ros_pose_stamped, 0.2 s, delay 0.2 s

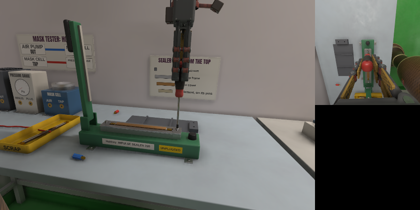R 451 -398 249, 1 0 -100, -98 20 -1, 31. Base. Camera -34 -313 296, 96 -4 -29, -4 -100 3
pose: {position: {x: 0.4513, y: -0.3981, z: 0.2488}, orientation: {x: -0.634, y: 0.774, z: -0.004, w: 0.004}}
gripper: {position: 0.0311}
base: {forward: 0.0000, left: 0.0000, turn_left: 0.000}

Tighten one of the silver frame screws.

pose: {position: {x: 0.4505, y: -0.4006, z: 0.2458}, orientation: {x: -0.185, y: 0.983, z: -0.001, w: 0.005}}
gripper: {position: 0.0000}
base: {forward: -0.0001, left: 0.0000, turn_left: 0.000}
